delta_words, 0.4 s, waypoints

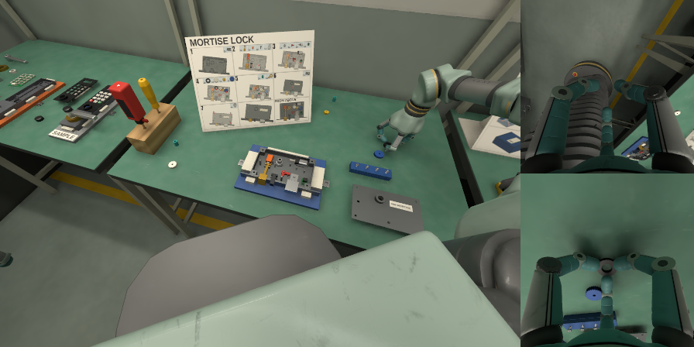R 461 536 495, 0 100 0, 55 0 -84, 23, tips 0 -20 132, 17 9 133, -17 9 133. L -489 369 68, 0 100 0, -59 0 81, 41, tips 0 21 147, 18 -11 147, -37 -22 146. Base. Camera 539, 0 82 57, 100 0 0

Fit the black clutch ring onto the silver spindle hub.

R left 15 up 53 near 4 ccw 1 tipright 1 close 15t500505497i492496495m508496495 L right 0 close 1t500500500i501500500m500500500 B500500500
